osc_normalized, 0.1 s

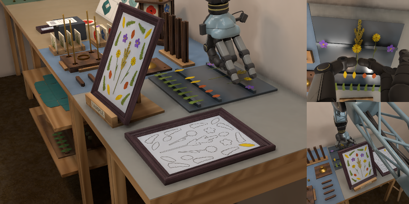R 884 112 52, 7 -1 -100, 8 -100 1, 1, tips 0 -15 157, 30 118 163, 0 10 160, -30 118 163. Camera 252 -1013 560, 30 85 -44, 93 -36 -4

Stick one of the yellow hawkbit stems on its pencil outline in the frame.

[-0.082, -0.124, 0.014, -0.004, 0.000, 0.034, 1.00, 0.000, 0.000, 0.000, 0.000, 0.000, 0.000, 0.000, 0.000, 0.000, 0.000, 0.000, 0.000]
